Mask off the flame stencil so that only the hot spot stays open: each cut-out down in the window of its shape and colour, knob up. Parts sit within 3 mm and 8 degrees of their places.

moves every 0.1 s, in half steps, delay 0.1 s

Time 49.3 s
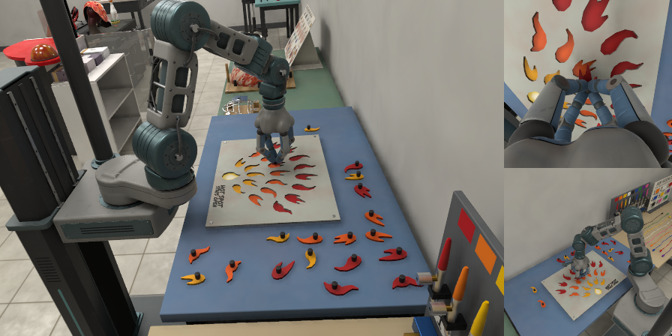C532 R507645496499600500540500408006t500488657i512500657m500513657r487500656e461540454

R535500606501588498500e539526572
R526504578501566498500
R515512548502542499500
R508510523502522499500
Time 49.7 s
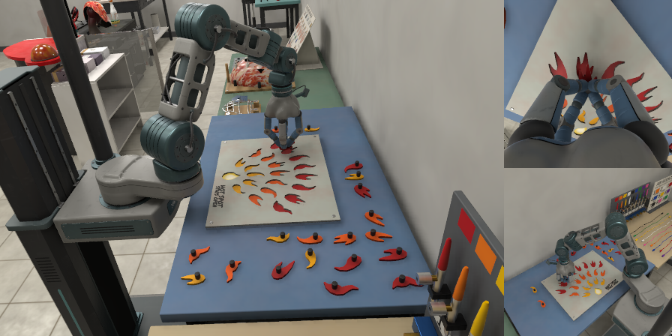C532 R514646516499600500485499401006t500488657i512500657m500513657r487500656e469545471

R504504507
hold
hold
R500512500
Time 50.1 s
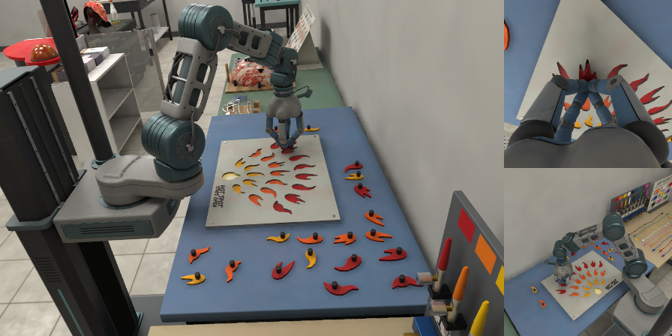C532 R515647518500600500478500402006t500488656i512500657m500513657r487500656e471546473

R502522501499498498500
R502522501
R500516500
R500510500
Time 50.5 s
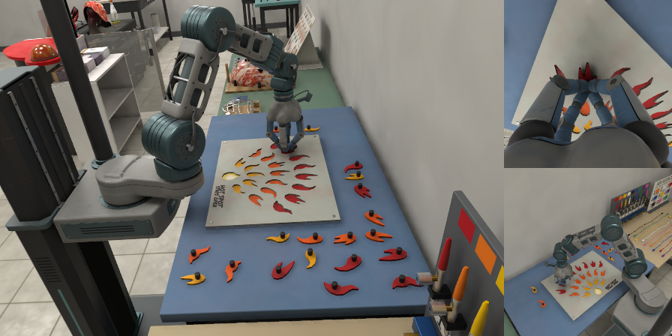C532 R515651518500600500479500402006t500488657i512500657m500513657r487500656e472547474

R500508500
R500508500
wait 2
R501504498
R501502496
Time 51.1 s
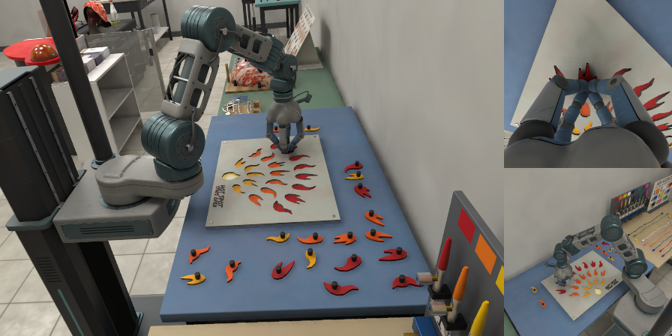C532 R515651518501600500479500402006t500488656i512500656m500513657r487500656e472547475

R503502497
R504502501
R501502504
R499502504
